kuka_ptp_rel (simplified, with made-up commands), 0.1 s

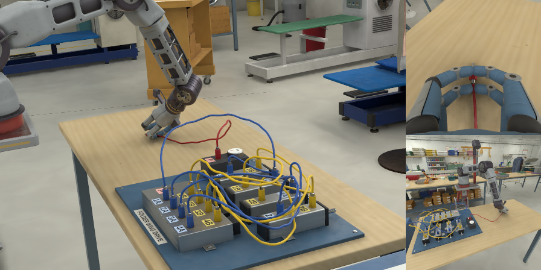R joints -19 73 80 62 55 -58, 683 362 8, -32 66 -68, 90 43 0, 0, tips 18 -6 133, 18 6 133, -18 9 132, -18 -9 132. Torso joints 567. Base. Camera 151 -1615 661, 32 89 -31, 93 -36 -7

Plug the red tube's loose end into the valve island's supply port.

PTP_REL {A1 0.06, A2 -1.99, A3 1.44, A4 -0.61, A5 0.13, A6 0.82}
SET_thumb({thumb_x 0.0, thumb_y 5.4, thumb_z -5.6})
SET_index({index_x 0.0, index_y -10.0, index_z -9.4})
SET_middle({middle_x 0.0, middle_y -10.9, middle_z -8.4})
SET_ring({ring_x 0.0, ring_y 10.9, ring_z -8.5})
